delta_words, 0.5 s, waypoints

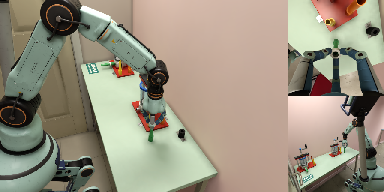R 56 631 640, -1 100 1, 78 2 -62, 23, tips 0 -21 146, 17 10 146, -15 9 146. Base. Camera 741, 2 60 80, 100 -3 0

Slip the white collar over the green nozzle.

R down 13 tipaway 0 close 15t500513494i485491492m514489491
